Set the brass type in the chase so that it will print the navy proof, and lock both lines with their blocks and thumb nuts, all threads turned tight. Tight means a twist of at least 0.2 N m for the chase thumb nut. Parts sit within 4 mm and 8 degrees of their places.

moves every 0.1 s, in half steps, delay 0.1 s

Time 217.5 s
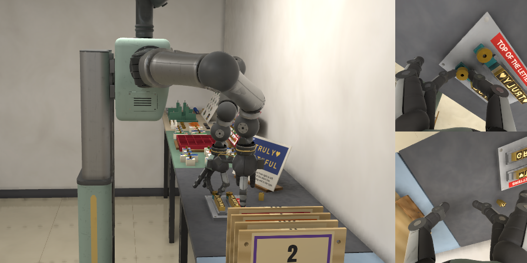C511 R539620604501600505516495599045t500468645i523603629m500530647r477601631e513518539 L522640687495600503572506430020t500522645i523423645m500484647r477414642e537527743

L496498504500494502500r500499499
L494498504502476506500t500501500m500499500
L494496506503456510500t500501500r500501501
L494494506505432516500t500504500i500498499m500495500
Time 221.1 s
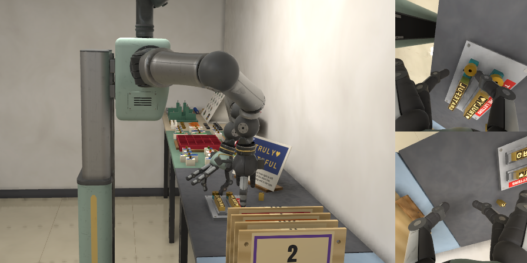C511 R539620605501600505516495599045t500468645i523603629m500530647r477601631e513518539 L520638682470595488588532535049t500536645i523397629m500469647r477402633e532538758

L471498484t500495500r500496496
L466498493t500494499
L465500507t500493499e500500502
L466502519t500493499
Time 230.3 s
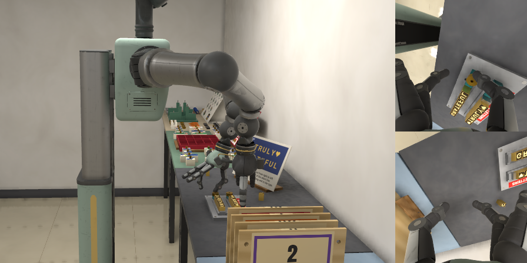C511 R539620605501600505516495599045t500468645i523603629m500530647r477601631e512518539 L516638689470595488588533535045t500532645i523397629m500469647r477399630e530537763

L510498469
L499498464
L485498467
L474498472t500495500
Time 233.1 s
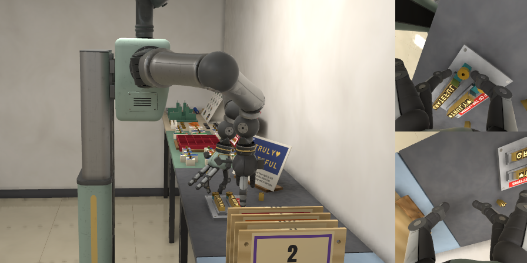C511 R539620605501600505516495599045t500468645i523603629m500530647r477601631e512518539 L521639687487599491574515566035t500528645i523397629m500475647r477399631e531539760

L498504500511462483500t500498500i500500499m500501500r500498498
L498502500509476489500t500496499i500501500m500506498r500499499
L500502502504486494500t500500501i500499499m500497501r500497497
L500500502i500498498
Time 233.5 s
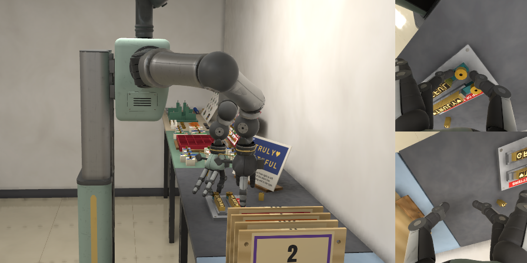C511 R539620604501600505516495599045t500468645i523603629m500530647r477601631e512518539 L522640687497600496560504580028t500525644i523401632m500479646r477400632e532540756

Li500497498
Li500496496
Li500497497r500496497
L498500500502500498500t500497500m500502500r500497498
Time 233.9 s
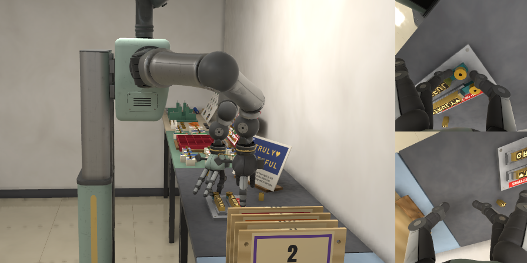C511 R539620605501600505516495599045t500468645i523603629m500530647r477601631e513518539 L522640687498600496559504581033t500526645i523398629m500476647r477399631e532541756

L498502498504498496500t500494500m500505500
L498502496506498496500m500505500
L500502498504496496500t500494500m500505500
L500500502502494498500t500494500m500505500
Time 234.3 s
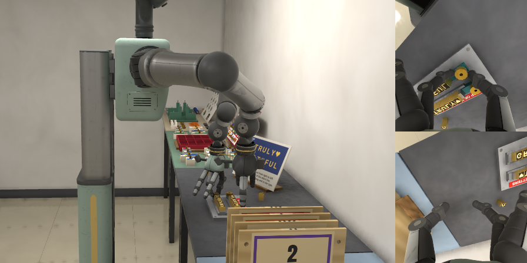C511 R539620604501600505516495599045t500468645i523603629m500530647r477601631e512518539 L522641686500600500558500581024t500522645i523397629m500480647r477398630e533541753

Lt500499500m500505500
L498500502500498500500t500495498i500501501m500507497r500499499
Lt500491496i500506505m500515494r500502502
Lt500486494m500520491r500506505
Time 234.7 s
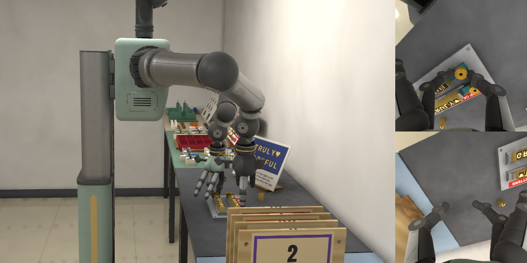C511 R539620605501600505516495599045t500468645i523603629m500530647r477601631e513518539 L522641686500600500556500583020t500520645i523398629m500482647r477399631e533541752

Li500506505r500508506
Li500506505m500520492r500508506
L496498502500502500500t500484494i500506505m500524490r500507505
L496498502500516500500t500477490i500507505m500534482r500507504e504488498
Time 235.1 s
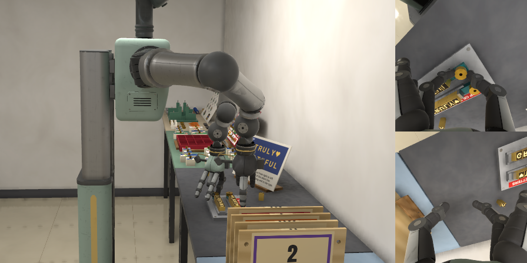C511 R539620604501600505516495599045t500468645i523603629m500530647r477601631e513518539 L522641686500600500556500583019t500518645i523405636m500482646r477407637e533541752

L498498502500530500500t500476488i500507504m500536480r500506504
L498498502500536500500i500505503r500505503
L496498502500538500500i500506503r500505503
L496498502500538500500i500507504r500503502
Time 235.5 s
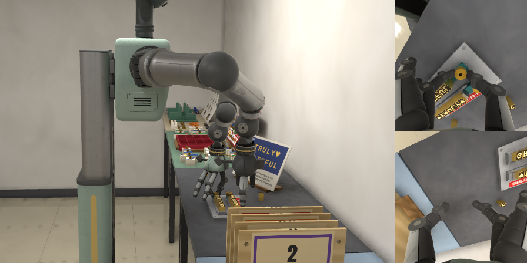C511 R539620604501600505516495599045t500468645i523603629m500530647r477601631e513518539 L522641686500600500575500567018t500518644i523413641m500483646r477415642e534539751

L496498502500538500500
L496498502500538500500i500505502r500501500
L496498502500536500500
L496498502500526500500
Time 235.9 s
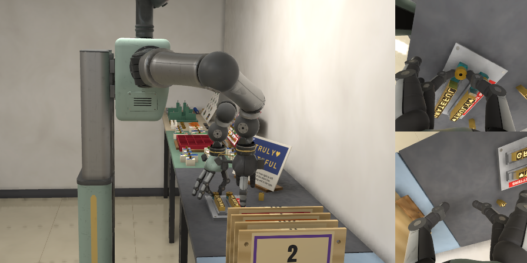C511 R539620604501600505516495599045t500468645i523603629m500530647r477601631e513518539 L522641686500600501590500544018t500518644i523421644m500483646r477418643e534537750

L496498502500518500500i500502501r500503501
L496498502498514500500
L498498502500496500500r500504502
hold
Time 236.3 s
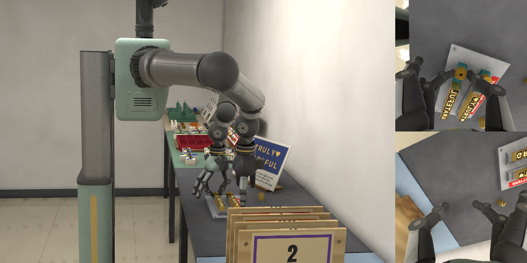C511 R539620604501600505516495599045t500468645i523603629m500530647r477601631e513518539 L522641686500600500593500538018t500518644i523422645m500483646r477420644e534537750

hold
hold
hold
L496498502498514498500
L496498502498528498500
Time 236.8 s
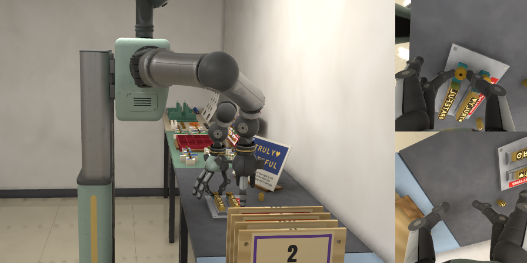C511 R539620604501600505516495599045t500468645i523603629m500530647r477601631e513518539 L522641686500600501592500538017t500518644i523423645m500483646r477422645e534537750

L496498502498520500500
L496498502500508500500
hold
hold
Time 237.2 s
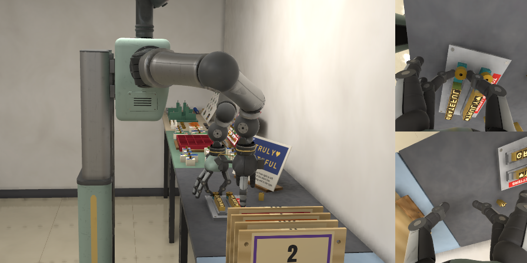C511 R539620605501600505516495599045t500468645i523603629m500530647r477601631e513518539 L522641686500600500596500526018t500518644i523423645m500483646r477422645e535537750

L498498502500514500500
L498498502500530500500
L496498502500536500500
L496498502500538500500
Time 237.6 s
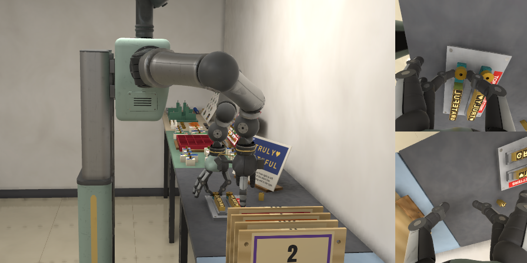C511 R539620604501600505516495599045t500468645i523603629m500530647r477601631e513518539 L522641686500600500599500516018t500518644i523423645m500483646r477422645e535536750

L496498502498538498500
L496498502498538498500
L498498502500538500500e505484492
L498498502500538500500
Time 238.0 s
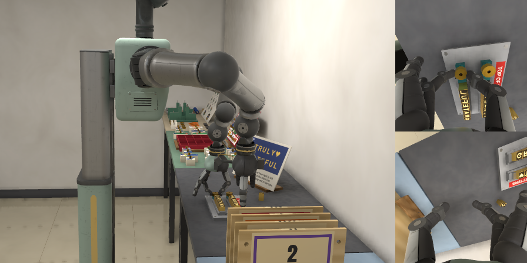C511 R539620605501600505516495599045t500468645i523603629m500530647r477601631e513518539 L522641686500600500599499484018t500518644i523423645m500483646r477422645e535533749

L498498502500536500500
L498498502500536500500
L498498502500528498500
L496498502500518498500
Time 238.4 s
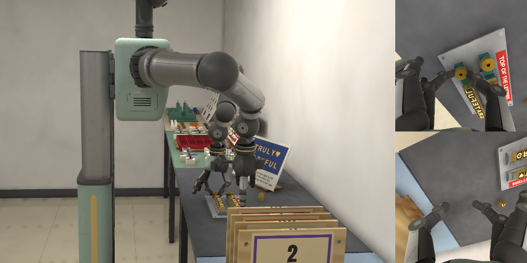C511 R539620604501600505516495599045t500468645i523603629m500530647r477601631e513518539 L522641686500600500592500461018t500518644i523423645m500483646r477422645e536532748

L498498502500496500500
hold
hold
hold
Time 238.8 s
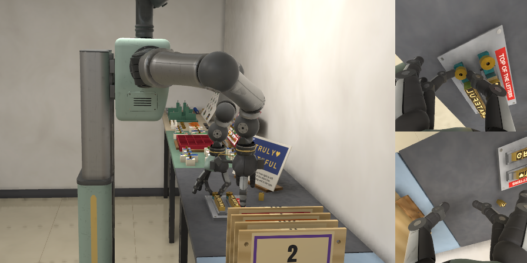C511 R539620604501600505516495599045t500468645i523603629m500530647r477601631e513518539 L522641686500600500591500459018t500518644i523423645m500483646r477422645e536532748

hold
L498498502500514500500
L498498502500524500500
hold
L498498502500506500500
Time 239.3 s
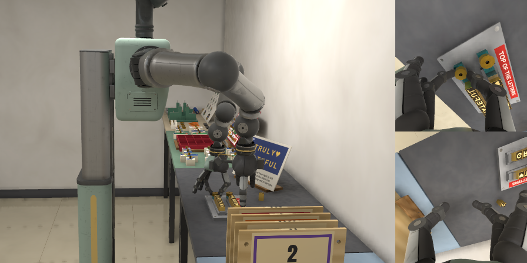C511 R539620604501600505516495599045t500468645i523603629m500530647r477601631e513518539 L522641686500600500588500452018t500518644i523423645m500483646r477422645e536531747

hold
hold
L498498502498510498500
L498498502498516498500
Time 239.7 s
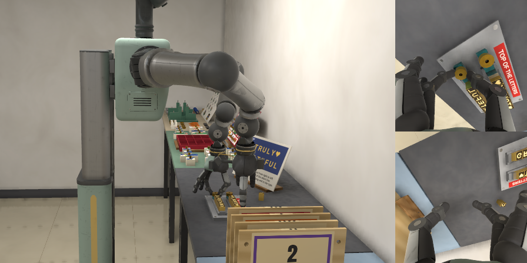C511 R539620604501600505516495599045t500468645i523603629m500530647r477601631e513518539 L522641686500600500586500449018t500518644i523423645m500483646r477422645e536531747

L498498502500512500500
hold
hold
L498498502500504498500t500482492m500529486
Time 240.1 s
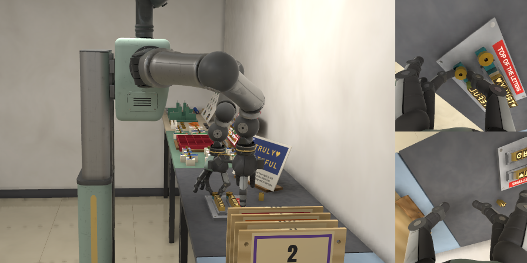C511 R539620604501600505516495599045t500468645i523603629m500530647r477601631e513518539 L522641686500600500583500444018t500518644i523423645m500483646r477422645e536531747

Lt500494498m500511497
Lt500501500m500500501
L498498502m500499500
L498496502
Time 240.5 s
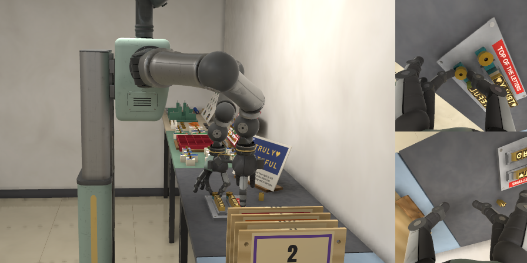C511 R539620604501600505516495599045t500468645i523603629m500530647r477601631e513518539 L522641686500600500583500443022t500520645i523423645m500481647r477422645e536531747

L498494502500500500500t500500499m500500499
L498486502t500502499m500498499
L498478502t500504499m500497499
L498472502
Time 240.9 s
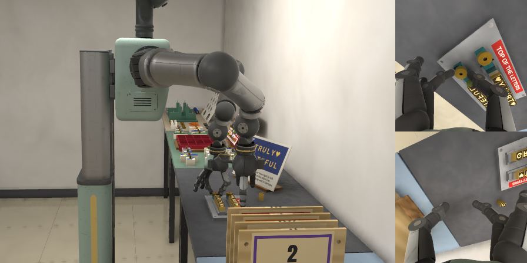C511 R539620604501600505516495599045t500468645i523603629m500530647r477601631e513518539 L522640686500600500582500443024t500521644i523423645m500480647r477422645e536530747

L498470502t500503500i500488494m500498500r500488494
L498482500t500501501i500486492r500484490
L498494500t500501501i500486492r500483489
Li500487491r500488491
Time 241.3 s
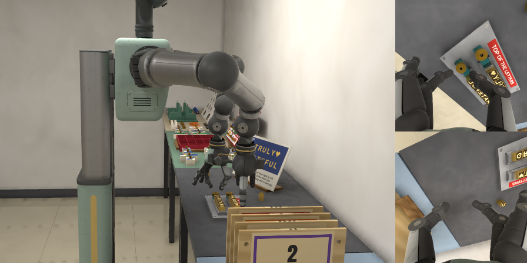C511 R539620604501600505516495599045t500468645i523603629m500530647r477601631e513518539 L522635686500600500582500443030t500525644i523414641m500477646r477413641e536526748

Li500489492r500491493
L498496506t500502500i500492493m500497500r500494495
L498484526t500506500i500495496m500494500r500496497
L498468550500500502500t500509500m500491500r500497498
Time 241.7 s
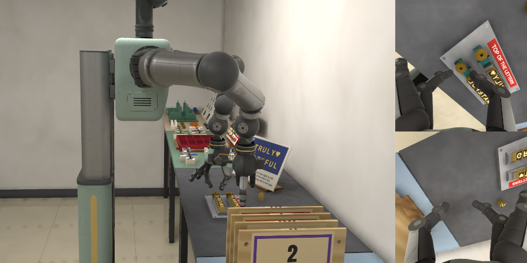C511 R539620604501600505516495599045t500468645i523603629m500530647r477601631e513518539 L522634687500600500582500443033t500526645i523400631m500476646r477400631e536525750

L500450580t500511500m500489500e473448584
L500438608t500510500m500490500
L500444626502500502500
L500460634
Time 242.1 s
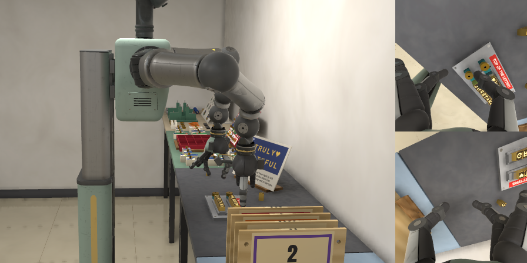C511 R539620604501600505516495599045t500468645i523603629m500530647r477601631e513518539 L523623706499600500582501443055t500537645i523398629m500464646r477397629e526514773

L500480634502500504500e408476619
L500494630e402494605
L500502626504500502500e396520598
L499504614504498502500e406522575
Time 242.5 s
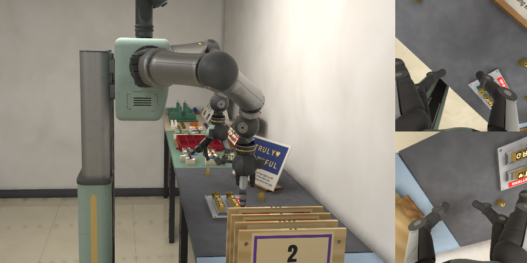C511 R539620605501600505516495599045t500468645i523603629m500530647r477601631e512518539 L523619732497600501582503443059t500539645i523398629m500462646r477397629e510511793

L499506592
L499504560502500500500
L500502530
hold
